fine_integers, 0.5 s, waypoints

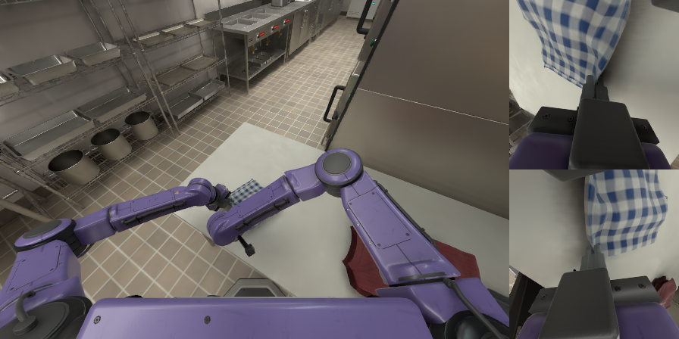R 365 26 28, 35 -30 -88, 63 -62 47, 3. L 472 108 28, 31 -36 -88, -63 62 -47, 6. Base. Head 0 52. Camera 125 1 692, 62 0 -79, 0 -100 0
36535,2620,2801,24802,10456,2987,326,47150,10801,2805,-11043,26919,-6867,625,0,0,0,-2,9061

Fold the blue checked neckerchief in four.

36084,2945,2868,24101,10178,3405,388,46697,11141,2748,-10687,26442,-7944,446,8,0,-2,5,9060
